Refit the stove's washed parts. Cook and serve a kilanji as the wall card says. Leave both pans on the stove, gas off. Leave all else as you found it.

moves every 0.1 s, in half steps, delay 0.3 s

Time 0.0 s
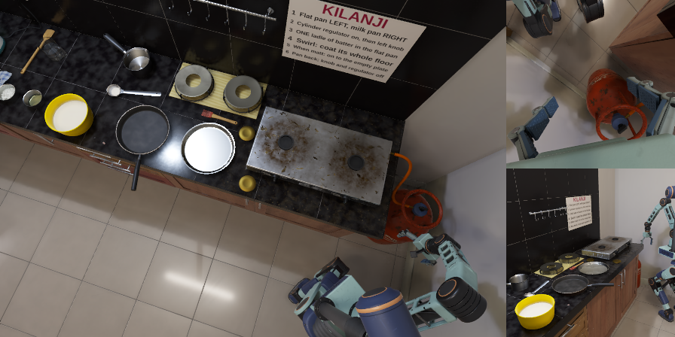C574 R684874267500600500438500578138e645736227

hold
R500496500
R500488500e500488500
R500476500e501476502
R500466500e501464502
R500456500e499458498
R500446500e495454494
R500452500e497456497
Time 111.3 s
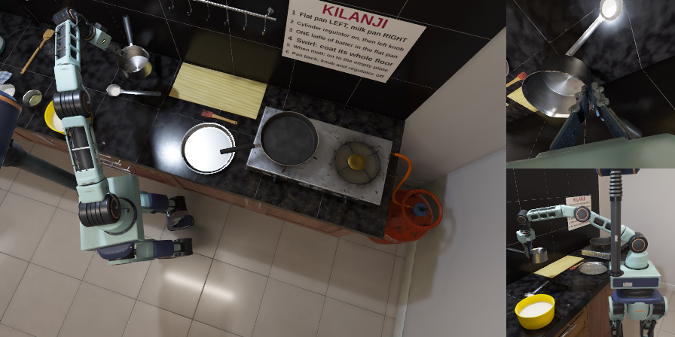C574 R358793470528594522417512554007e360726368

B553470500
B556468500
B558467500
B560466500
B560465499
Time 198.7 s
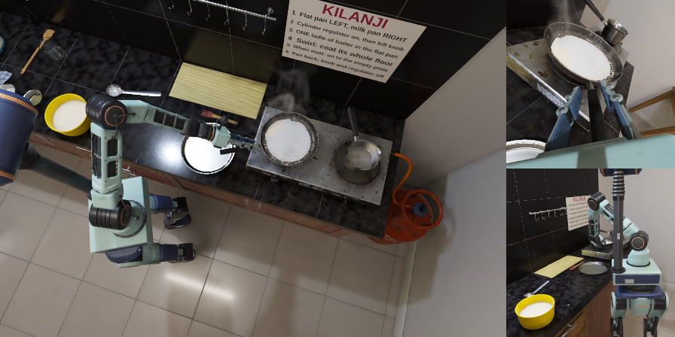C574 R498817373587548494531436430042e389712357

hold
hold
hold
hold
hold
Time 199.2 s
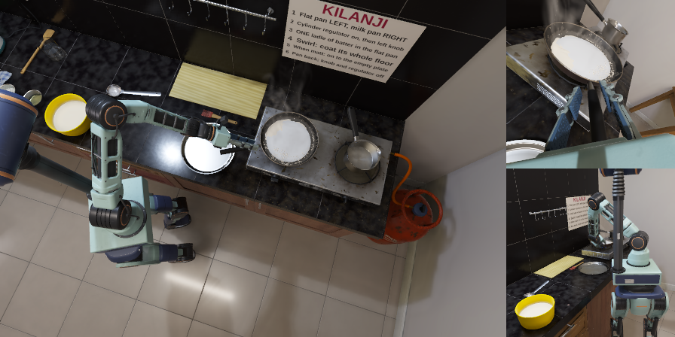C574 R498817373587548494531436430042e389712357

hold
hold
hold
hold
hold
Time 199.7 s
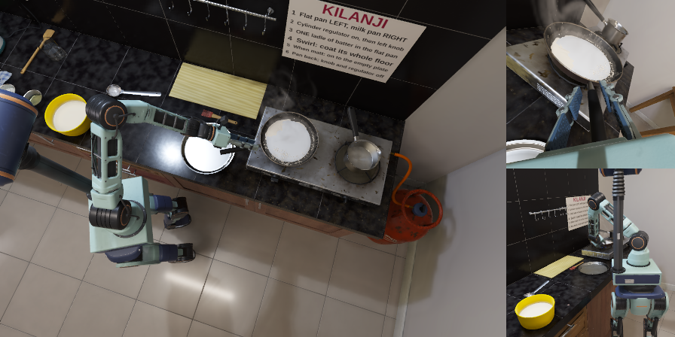C574 R498817373587548494531436430042e389712357

hold
hold
hold
hold
hold
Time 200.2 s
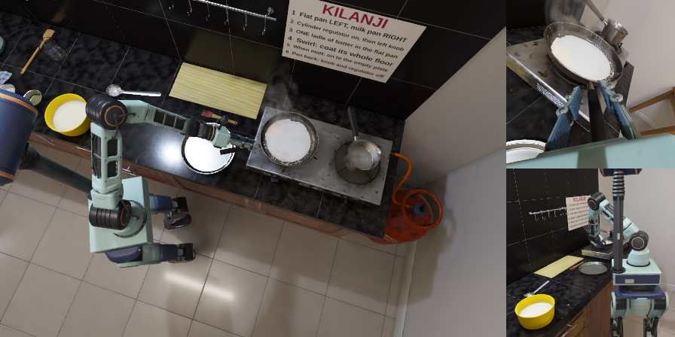C574 R498817373587548494531436430042e389712357

hold
hold
hold
hold
hold
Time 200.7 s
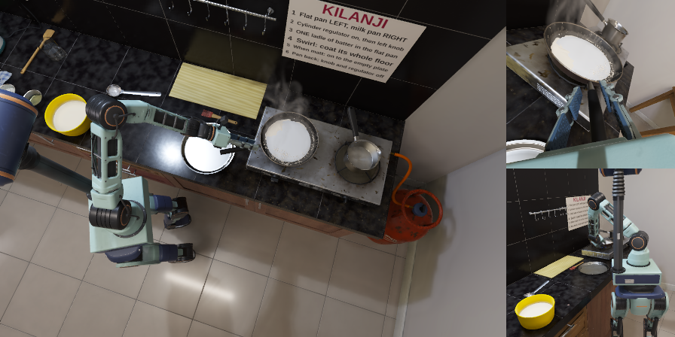C574 R498817373587548494531436430042e389712357

hold
hold
hold
hold
hold
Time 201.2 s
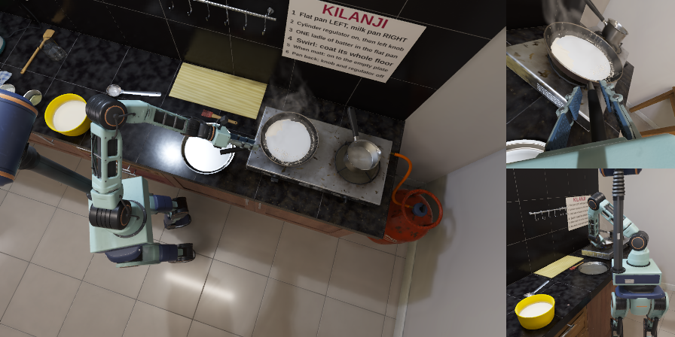C574 R498817373587548494531436430042e389712357

hold
hold
hold
hold
hold
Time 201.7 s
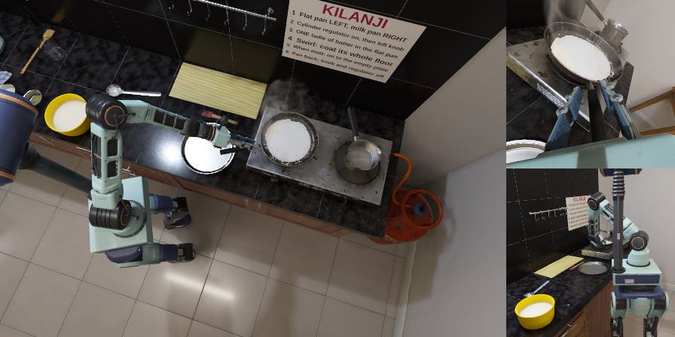C574 R498817373587548494531436430042e389712357

hold
hold
hold
hold
hold
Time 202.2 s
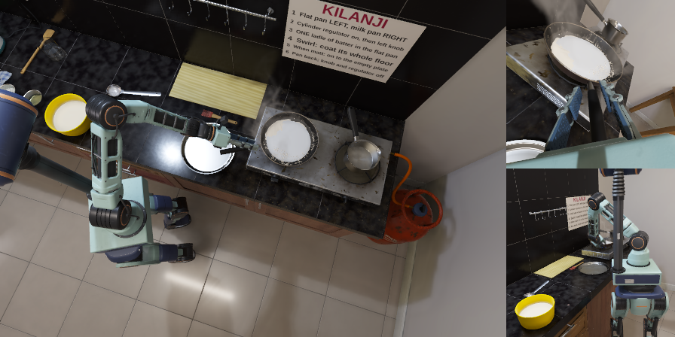C574 R498817373587548494531436430042e389712357

hold
hold
hold
hold
hold
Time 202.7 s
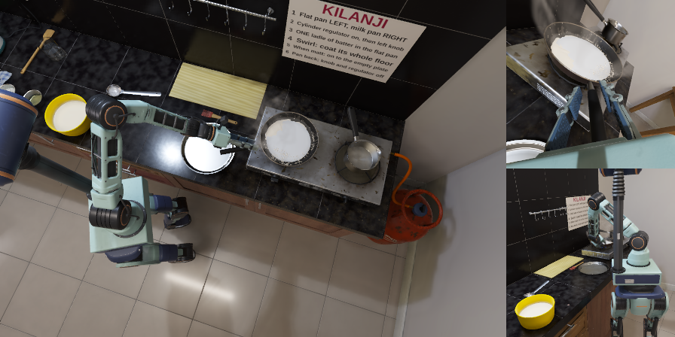C574 R498817373587548494531436430042e389712357

hold
hold
hold
hold
hold
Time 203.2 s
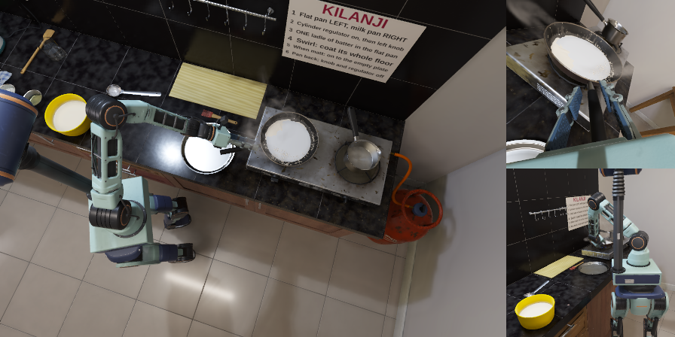C574 R498817373587548494531436430042e389712357

hold
hold
hold
hold
hold
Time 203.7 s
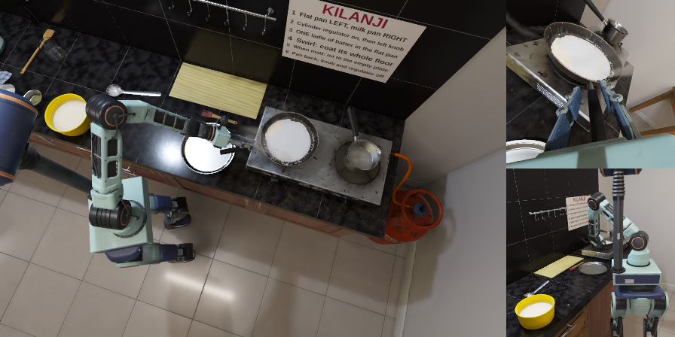C574 R498817373587548494531436430042e389712357

hold
hold
hold
hold
hold
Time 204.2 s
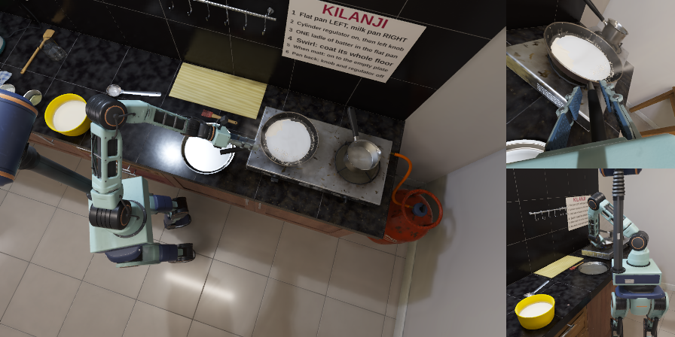C574 R498817373587548494531436430042e389712357

hold
hold
hold
hold
hold
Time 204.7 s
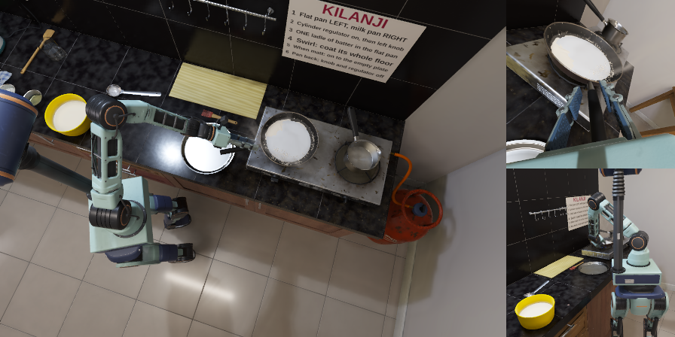C574 R498817373587548494531436430042e389712357

hold
hold
hold
hold
hold
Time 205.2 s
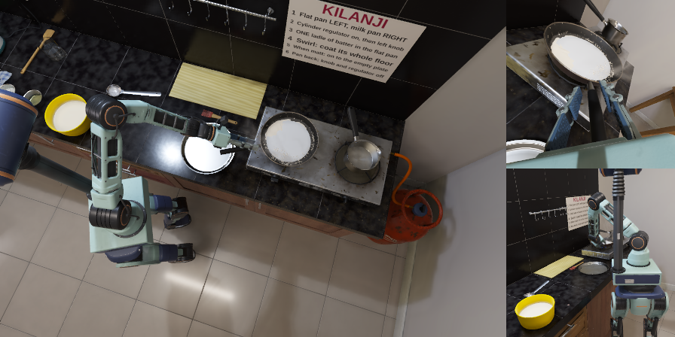C574 R498817373587548494531436430042e389712357

hold
hold
hold
hold
hold
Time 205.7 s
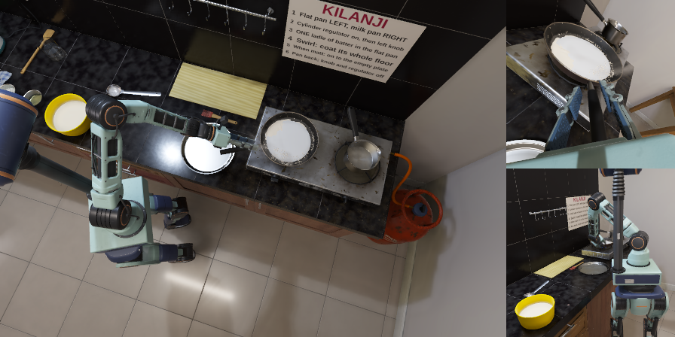C574 R498817373587548494531436430042e389712357

hold
hold
hold
hold
hold
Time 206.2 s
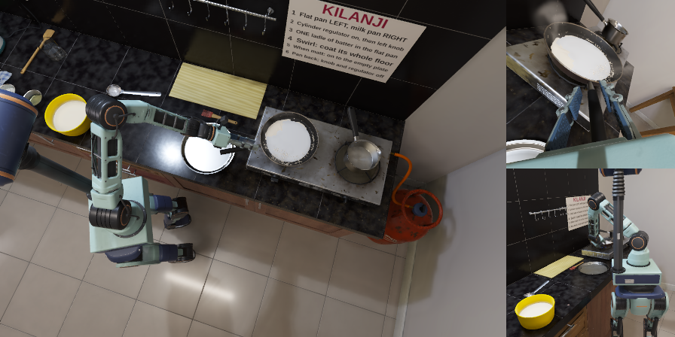C574 R498817373587548494531436430042e389712357

hold
hold
hold
hold
hold
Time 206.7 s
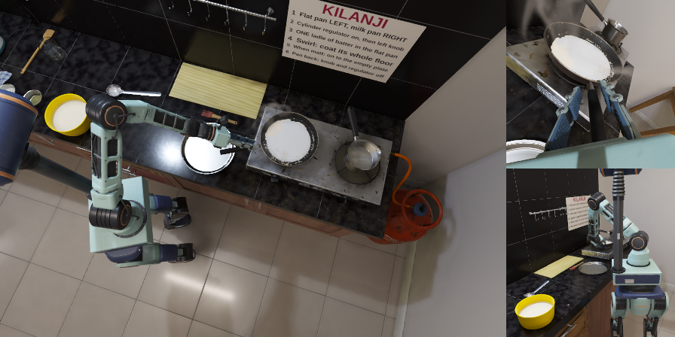C574 R498817373587548494531436430042e389712357

hold
hold
hold
hold
hold
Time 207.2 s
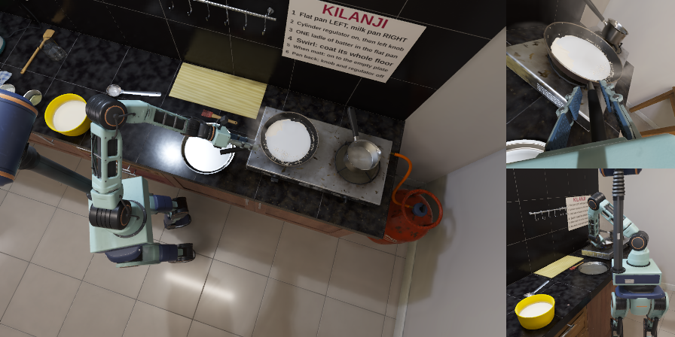C574 R498817373587548494531436430042e389712357

hold
hold
hold
hold
hold
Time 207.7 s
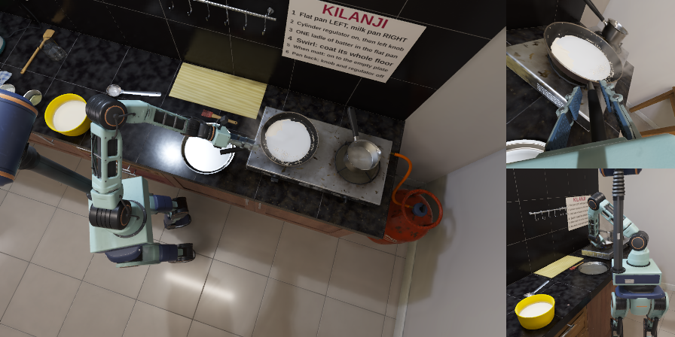C574 R498817373587548494531436430042e389712357

hold
hold
hold
hold
hold
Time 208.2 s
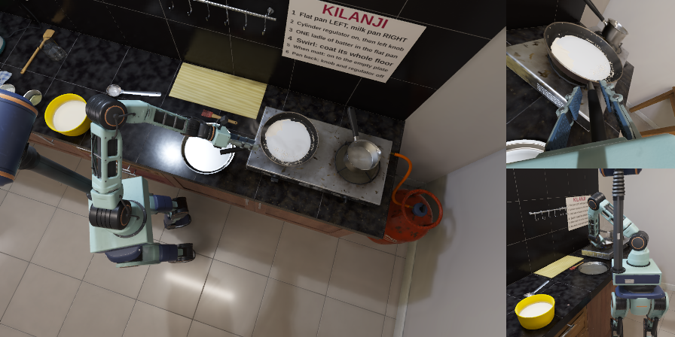C574 R498817373587548494531436430042e389712357

hold
hold
hold
hold
hold
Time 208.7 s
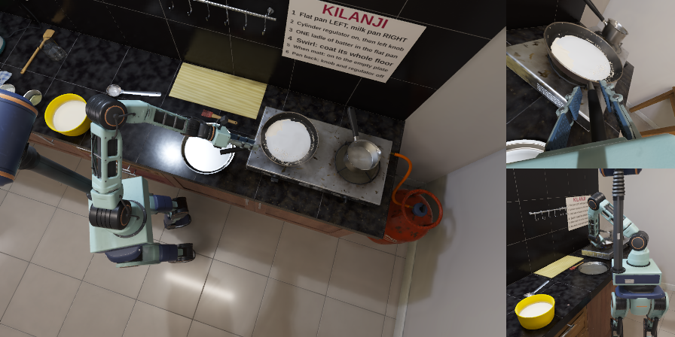C574 R498817373587548494531436430042e389712357

hold
hold
hold
hold
hold
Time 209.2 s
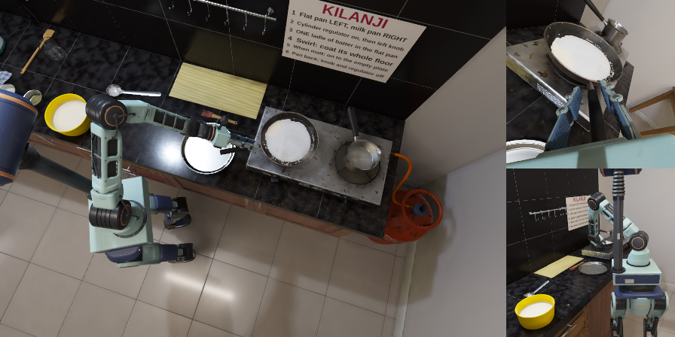C574 R498817373587548494531436430042e389712357

hold
hold
hold
hold
hold
